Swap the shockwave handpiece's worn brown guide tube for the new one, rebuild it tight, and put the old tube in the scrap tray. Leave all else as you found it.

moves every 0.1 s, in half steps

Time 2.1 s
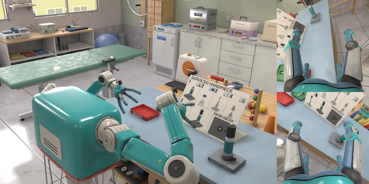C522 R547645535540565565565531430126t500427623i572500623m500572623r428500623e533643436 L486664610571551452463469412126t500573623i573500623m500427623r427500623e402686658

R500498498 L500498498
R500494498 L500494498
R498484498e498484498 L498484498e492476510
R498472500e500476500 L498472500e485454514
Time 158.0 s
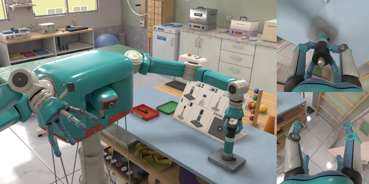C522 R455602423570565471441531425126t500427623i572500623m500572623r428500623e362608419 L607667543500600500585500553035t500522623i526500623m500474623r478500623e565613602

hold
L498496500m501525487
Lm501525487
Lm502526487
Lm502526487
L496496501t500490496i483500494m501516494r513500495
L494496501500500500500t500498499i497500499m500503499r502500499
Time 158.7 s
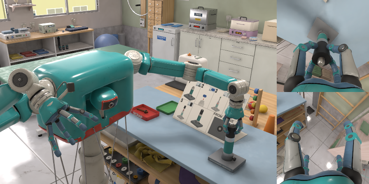C522 R455601423570565471441531425126t500427623i572500623m500572623r428500623e362608419 L607667543499600500585500553035t500522623i526500623m500473623r478500623e565613602

L494498501500502500500t500501500i501500500m500499500r499500500
Lt500502500i502500500m500497500r498500500
Lt500503500i503500500m500497500r497500500
Lt500507500i506500500m500494500r494500500
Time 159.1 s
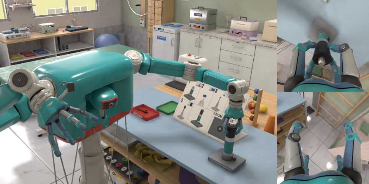C522 R455601423570565471441531425126t500427623i572500623m500572623r428500623e362608419 L606667543500600500585500552041t500526624i529500623m500471623r475500623e565613602

L497490503t500517499i514500500m500486500r484500500
L498470502500498500500t500516499i512500500m500488500r484500500
L498448500500496500500t500510500m500492500r488500500
L498432502t500503500
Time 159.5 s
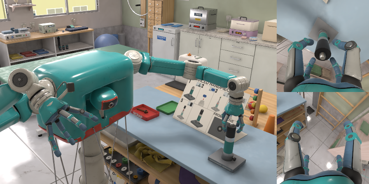C522 R455601423570565471441531425126t500427623i572500623m500572623r428500623e362608419 L606663543499600500585500553067t500541623i540500624m500460623r462500623e565611603

L493426506497498495500i501500500
L476426511492500483500
L460436521488500474500
L449452527485500468500
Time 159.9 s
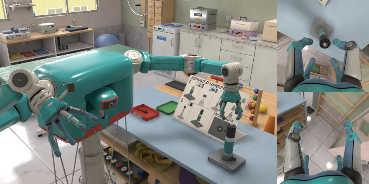C522 R455602423570565471441531425126t500427623i572500623m500572623r428500623e362608419 L602646545511599495584493554069t500542623i542500623m500459623r458500623e565605612

L442464527485500466500
L444468524485500468500
L448472524486500474500
L453476520490500482500
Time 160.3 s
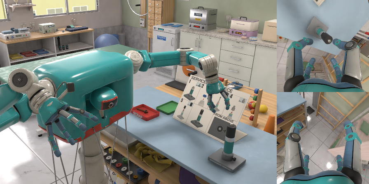C522 R455601423570565471441531425126t500427623i572500623m500572623r428500623e362608419 L592640550532593485581481556069t500542623i542500623m500459623r458500623e559601630

L465480516496500489500
L481490508
hold
L500498500500500500500
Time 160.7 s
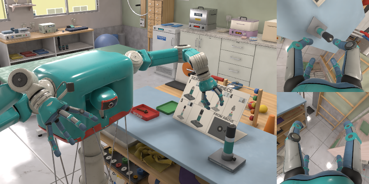C522 R455601423570565471441531425126t500427623i572500623m500572623r428500623e362608419 L585637553539590482579477556069t500542623i542500623m500459623r458500623e557598633

hold
hold
hold
hold
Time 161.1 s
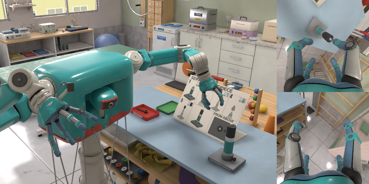C522 R455601423570565471441531425126t500427623i572500623m500572623r428500623e362608419 L586637553539590482579477556069t500542623i542500623m500459623r458500623e557598633

hold
hold
hold
hold
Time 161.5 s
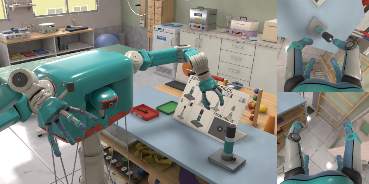C522 R455601423570565471441531425126t500427623i572500623m500572623r428500623e362608419 L586637553539590482579477556069t500542623i542500623m500459623r458500623e557598633

done
